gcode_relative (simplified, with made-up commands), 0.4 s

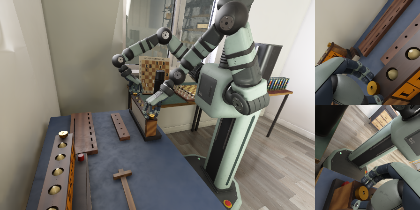R 454 -211 128, 0 1 -100, -96 29 0, 31, tips 13 17 104, 20 61 105, 5 61 105, -9 33 56. L 410 62 129, 0 1 -100, -98 -22 0, 31, tips 12 -18 104, 20 -61 105, 5 -61 106, -9 -34 55. Base. Camera 562 669 463, -25 -88 -41, -97 23 10

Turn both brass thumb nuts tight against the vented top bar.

T1 G91 G1 X1.0 Y0.6 Z0.3 A0.3 B0.1 C28.4 S30.6
T2 G91 G1 X0.2 Y0.1 Z0.0 A-0.1 B-0.2 C29.0 S31.0
